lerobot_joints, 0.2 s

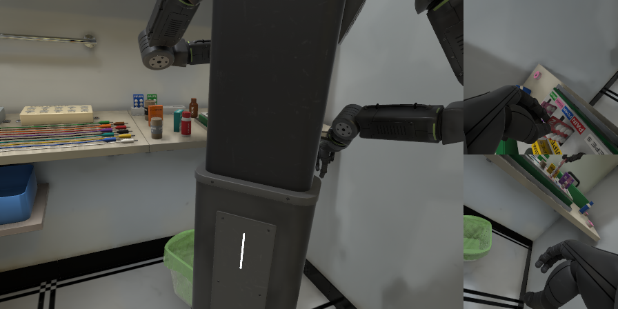R joints -11 42 -55 119 -15 -50 49, 259 -101 768, 0 0 -100, 91 42 0, 38, tips 13 14 104, 20 65 105, 6 65 105, -8 34 55, -18 33 50. L joints 25 45 -46 114 40 -61 0, 470 145 913, 11 12 -99, -67 74 1, 0, tips 13 -34 104, 20 -45 105, 5 -44 105, -8 -35 47, -18 -35 43. Torso joints 816. Base. Camera -613 -113 1107, 89 30 -35, 34 -94 7
{"right_j1.pos": -11.4, "right_j2.pos": 41.6, "right_j3.pos": -55.3, "right_j4.pos": 119.3, "right_j5.pos": -15.2, "right_j6.pos": -50.4, "right_j7.pos": 49.1, "right_grip.pos": 47, "right_thumb_x.pos": 12.7, "right_thumb_y.pos": 14.0, "right_thumb_z.pos": 104.4, "right_index_x.pos": 19.7, "right_index_y.pos": 64.8, "right_index_z.pos": 105.5, "right_middle_x.pos": 5.5, "right_middle_y.pos": 64.6, "right_middle_z.pos": 105.4, "right_ring_x.pos": -8.3, "right_ring_y.pos": 33.6, "right_ring_z.pos": 55.4, "right_little_x.pos": -18.3, "right_little_y.pos": 33.2, "right_little_z.pos": 49.5, "left_j1.pos": 25.4, "left_j2.pos": 44.7, "left_j3.pos": -45.7, "left_j4.pos": 114.4, "left_j5.pos": 39.8, "left_j6.pos": -61.0, "left_j7.pos": 0.3, "left_grip.pos": 0, "left_thumb_x.pos": 13.1, "left_thumb_y.pos": -34.2, "left_thumb_z.pos": 103.9, "left_index_x.pos": 19.5, "left_index_y.pos": -45.2, "left_index_z.pos": 104.9, "left_middle_x.pos": 5.3, "left_middle_y.pos": -44.1, "left_middle_z.pos": 104.9, "left_ring_x.pos": -8.0, "left_ring_y.pos": -35.4, "left_ring_z.pos": 47.0, "left_little_x.pos": -18.3, "left_little_y.pos": -35.0, "left_little_z.pos": 43.0, "t1.pos": 816.1, "forward.pos": 0.0, "left.pos": 0.0, "turn_left.pos": 0.0}

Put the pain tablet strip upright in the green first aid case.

{"right_j1.pos": -11.4, "right_j2.pos": 41.6, "right_j3.pos": -55.3, "right_j4.pos": 119.3, "right_j5.pos": -15.2, "right_j6.pos": -50.4, "right_j7.pos": 49.1, "right_grip.pos": 48, "right_thumb_x.pos": 12.9, "right_thumb_y.pos": 13.8, "right_thumb_z.pos": 104.5, "right_index_x.pos": 19.7, "right_index_y.pos": 64.6, "right_index_z.pos": 105.1, "right_middle_x.pos": 5.5, "right_middle_y.pos": 64.3, "right_middle_z.pos": 105.4, "right_ring_x.pos": -8.4, "right_ring_y.pos": 34.0, "right_ring_z.pos": 55.2, "right_little_x.pos": -18.1, "right_little_y.pos": 33.2, "right_little_z.pos": 49.6, "left_j1.pos": 25.7, "left_j2.pos": 45.2, "left_j3.pos": -45.0, "left_j4.pos": 111.8, "left_j5.pos": 44.9, "left_j6.pos": -59.1, "left_j7.pos": -1.9, "left_grip.pos": 0, "left_thumb_x.pos": 13.8, "left_thumb_y.pos": -45.2, "left_thumb_z.pos": 99.9, "left_index_x.pos": 18.5, "left_index_y.pos": -40.3, "left_index_z.pos": 103.1, "left_middle_x.pos": 5.2, "left_middle_y.pos": -39.0, "left_middle_z.pos": 102.5, "left_ring_x.pos": -8.2, "left_ring_y.pos": -34.7, "left_ring_z.pos": 47.5, "left_little_x.pos": -18.0, "left_little_y.pos": -35.0, "left_little_z.pos": 42.9, "t1.pos": 816.2, "forward.pos": 0.0, "left.pos": 0.0, "turn_left.pos": 0.0}
